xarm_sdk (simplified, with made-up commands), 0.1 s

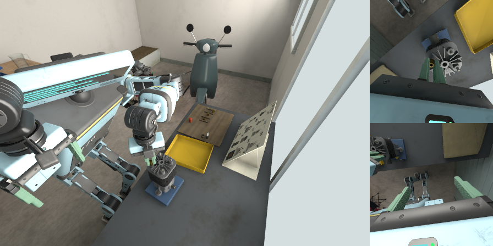R 336 -272 1125, 0 0 -100, 0 -100 0, 110. L 440 -66 959, 0 0 -100, 80 60 0, 10. Base. Camera 677 -371 1484, -24 70 -67, 95 33 0
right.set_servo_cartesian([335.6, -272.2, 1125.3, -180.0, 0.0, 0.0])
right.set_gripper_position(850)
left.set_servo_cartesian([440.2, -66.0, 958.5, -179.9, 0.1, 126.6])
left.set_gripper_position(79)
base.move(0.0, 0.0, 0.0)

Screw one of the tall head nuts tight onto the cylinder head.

right.set_servo_cartesian([335.6, -272.1, 1125.3, -180.0, 0.0, 0.0])
left.set_gripper_position(195)
base.move(-0.1, 0.1, 0.0)
